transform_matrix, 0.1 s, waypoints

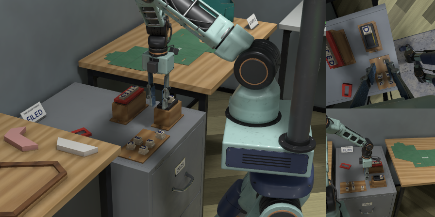R 356 -356 842, -1 -1 -100, -96 29 0, 35. Base. Camera 40 1317 1694, 16 -87 -46, -98 -18 0
matrix: -0.291 -0.957 -0.006 0.356 -0.957 0.291 -0.007 -0.356 0.009 0.004 -1.000 0.842; gripper: 0.035
base: 0.000 0.000 0.000

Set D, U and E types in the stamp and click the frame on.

matrix: -0.289 -0.957 -0.009 0.375 -0.957 0.289 -0.003 -0.243 0.005 0.008 -1.000 0.800
base: 0.001 0.000 0.000
